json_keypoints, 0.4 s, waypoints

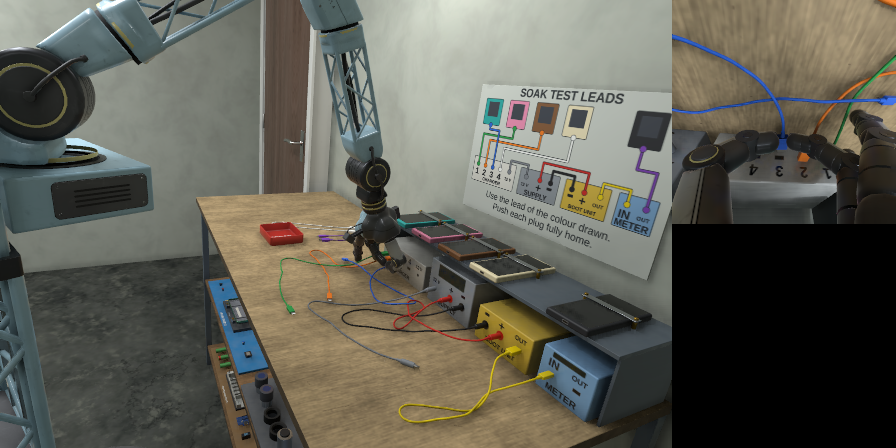R 723 -246 40, 34 -7 -94, 29 96 4, 8, tips 0 -18 158, 30 94 177, 0 13 161, -30 94 176. Base. Camera -140 -821 489, 71 63 -32, 68 -73 7
{"arm": {"points": [682.0, -238.5, 152.2, 718.5, -259.9, 39.1, 726.7, -233.1, 40.1], "thumb": [0.0, -18.1, 158.2], "index": [30.3, 94.4, 176.7], "middle": [0.0, 13.2, 161.2], "ring": [-30.3, 94.1, 176.0]}, "base": [0.0, 0.0, 0.000]}

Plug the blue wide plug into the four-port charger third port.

{"arm": {"points": [691.5, -243.0, 156.9, 729.3, -260.6, 43.9, 735.1, -241.4, 44.7], "thumb": [0.0, -10.7, 153.8], "index": [30.3, 95.2, 176.2], "middle": [0.0, 2.6, 155.8], "ring": [-30.3, 94.2, 175.9]}}
